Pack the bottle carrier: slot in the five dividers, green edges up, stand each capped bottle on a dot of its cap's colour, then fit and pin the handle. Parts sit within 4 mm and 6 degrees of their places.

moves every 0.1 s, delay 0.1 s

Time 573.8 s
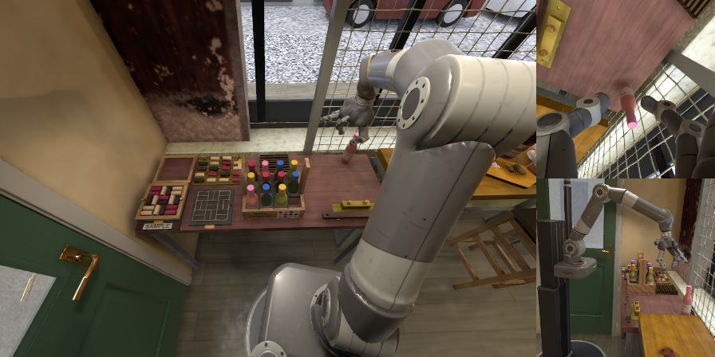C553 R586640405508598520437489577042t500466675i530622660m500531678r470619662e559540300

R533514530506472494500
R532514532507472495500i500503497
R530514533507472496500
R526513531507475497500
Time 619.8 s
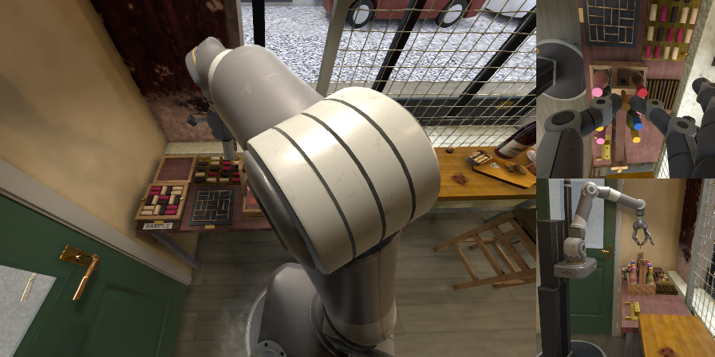C553 R472625366501600510497490599008t500483674i530596676m500515677r470595676e513534272

R500513500e507498506
R500506499
R501502500
hold
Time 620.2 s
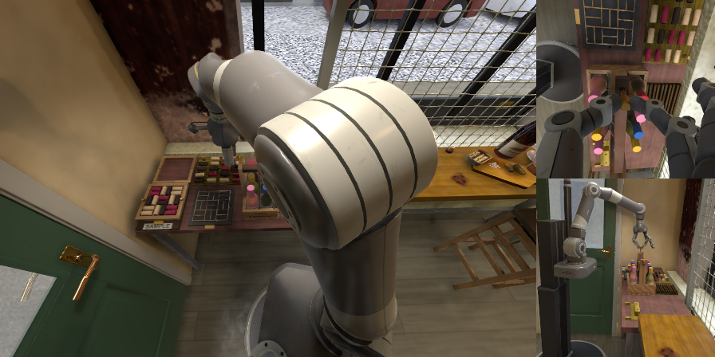C553 R471629366500599510497490599008t500483674i530596676m500515677r470595676e514534274

hold
hold
hold
R501503499
R501506499
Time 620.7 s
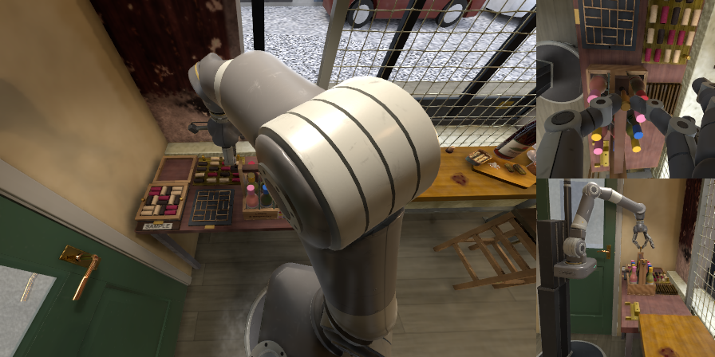C553 R471629366500599511497489599008t500483674i530596676m500515677r470595676e514534274

R500507499
R500506500e503500503
R501506499
R502506499
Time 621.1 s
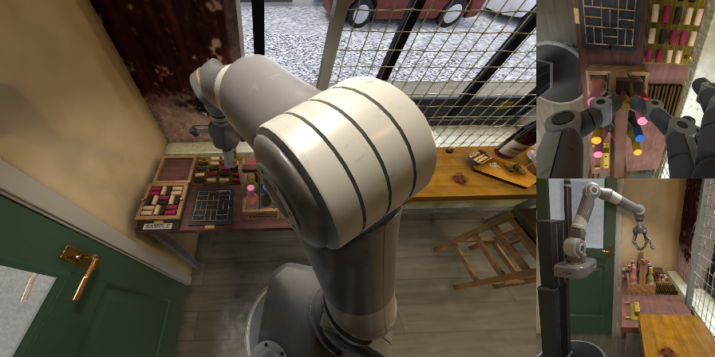C553 R471632366500599511497489599008t500483674i530596676m500515677r470595676e515534275

R500505499
R500504499
hold
hold
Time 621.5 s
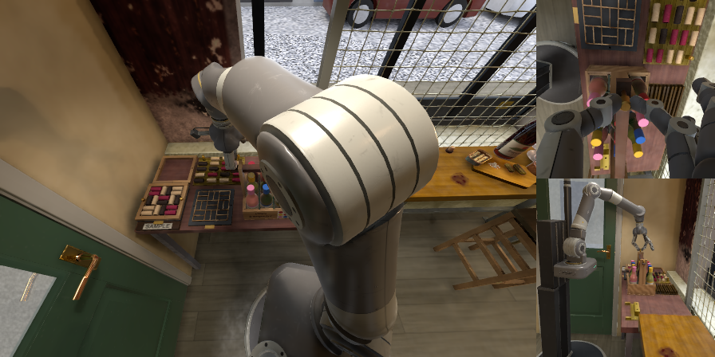C553 R472633366500599511497489599008t500483674i530596676m500515677r470595676e515534275

hold
hold
hold
R500503499
R500504499e501503500
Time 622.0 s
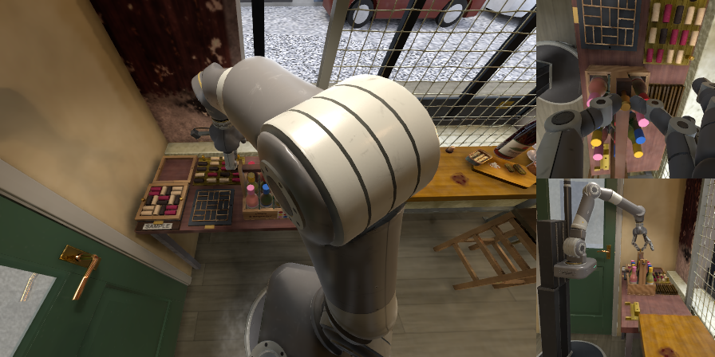C553 R471634366500599511497489599008t500483674i530596676m500515677r470595676e515534275

R501505500500500500500e501504500
R501506500e500504500
R501506499e500504500
R500507499e499505500
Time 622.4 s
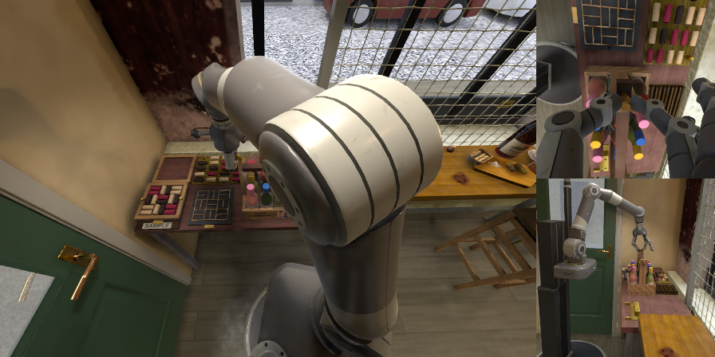C553 R472633366500599511497489599008t500483674i530596676m500515677r470595676e515534275

R500507500e499505500
R501506500e499505501
R501506499e500505500
R501507499e500505500
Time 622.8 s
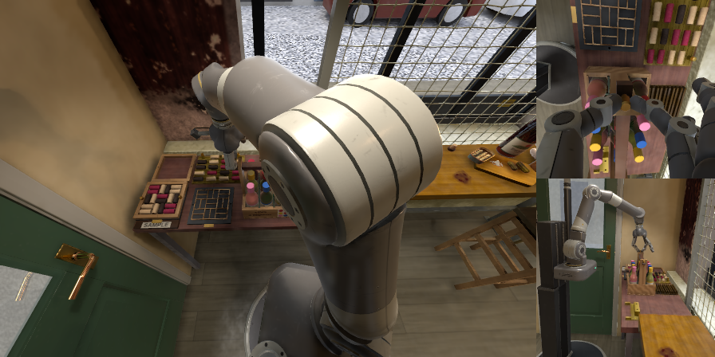C553 R471633366500599511497489599008t500483674i530596676m500515677r470595676e515534275

R501507500e499504501
R501506500e499504501
R501505499e499503500
R501504499e500503500
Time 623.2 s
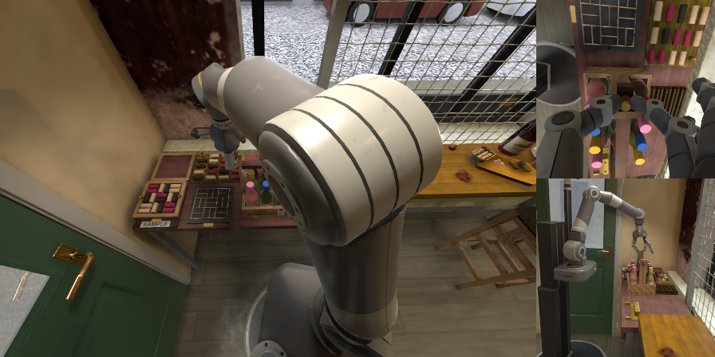C553 R472633366500599511497489599008t500483674i530596676m500515677r470595676e515534275

R501504500
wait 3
Rt500517493m500473487
R500502500t500499500m500499500
R500498500t500499500m500501500
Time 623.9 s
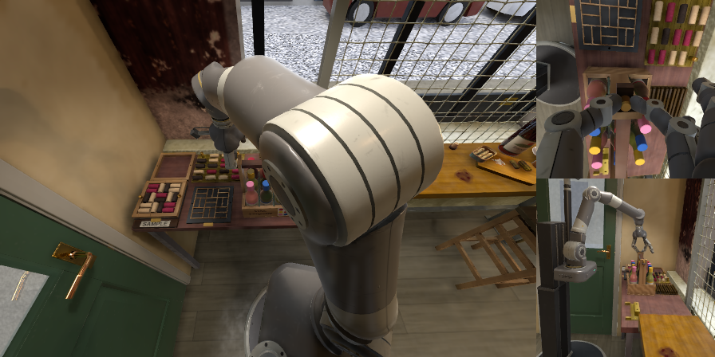C553 R471633366500599511497489599009t500483675i530596676m500515677r470595676e515534275

R501493500t500498500m500502500
R501482499t500497500m500502500e498499492
R500471497t500500499m500499499e497498488
R499464489t500491500i500510495m500508500r500510495e501496483
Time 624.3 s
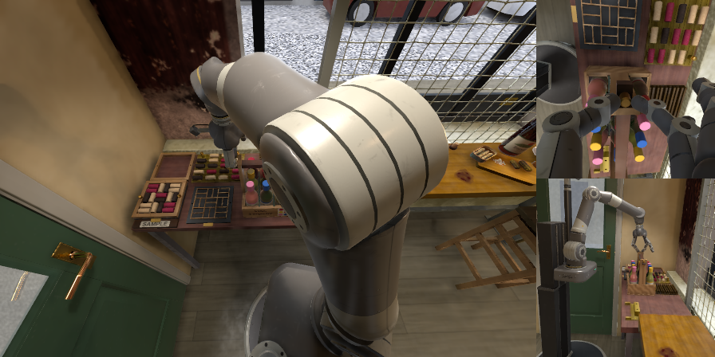C553 R472627366500599511497489599015t500480675i530596676m500518677r470595676e515534271

R501462484t500482501i500517491m500517501r500519489e507494480
R501466481t500479501i500517490m500521501r500520488e512494484
R501473482i500516489r500518488
R501482488i500513490r500512491
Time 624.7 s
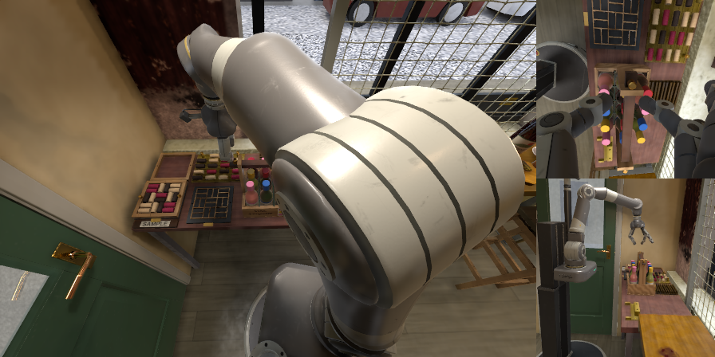C553 R472612359499599512497488599048t500464676i530612667m500535678r470613666e520531264

R500489493t500496500i500510492r500508494
R500495497
Rm500501500r500502498
hold
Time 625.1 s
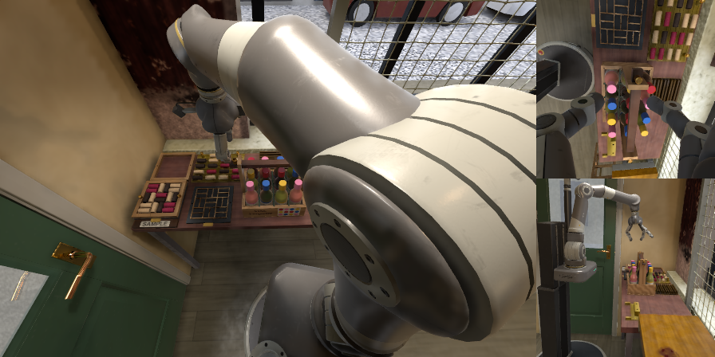C553 R472607356500599511497489599058t500458676i530624658m500540678r470624658e522530263

Ri500501499
Rr500501499
hold
hold
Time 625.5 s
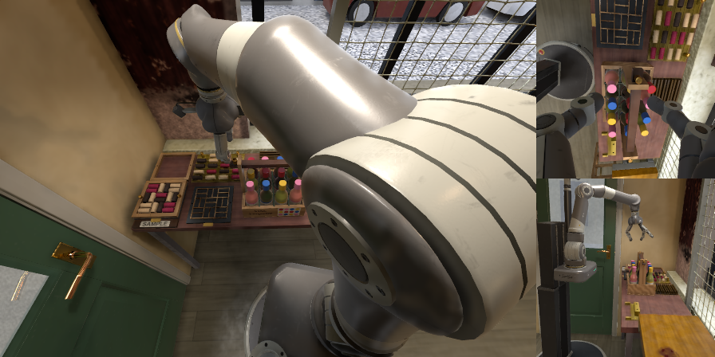C553 R472608356500599511497489599059t500458676i530624657m500540678r470624657e522530264

hold
hold
hold
hold
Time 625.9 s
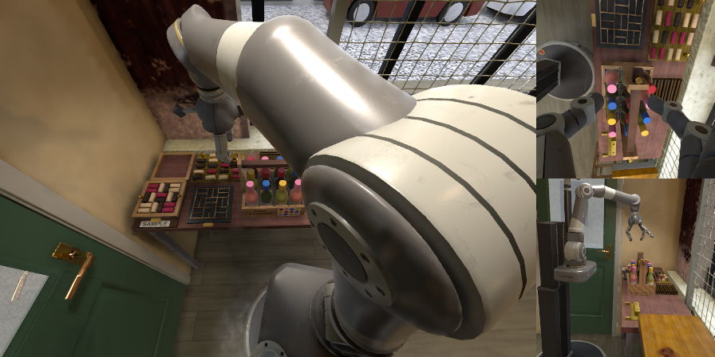C553 R472608356500599511497489599059t500458676i530625657m500540678r470624657e522530264

hold
hold
hold
hold
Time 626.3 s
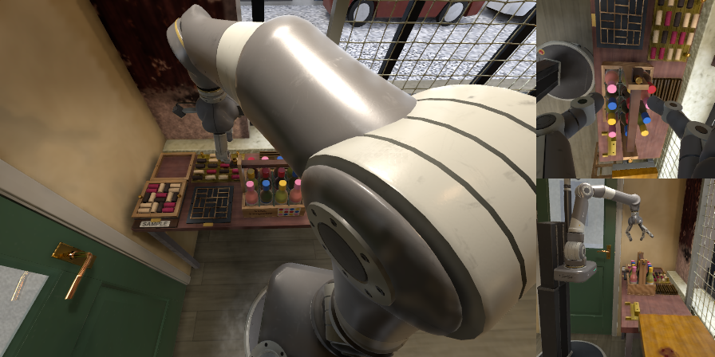C553 R472608356500599511497489599059t500458676i530625657m500540678r470624657e522530264

done
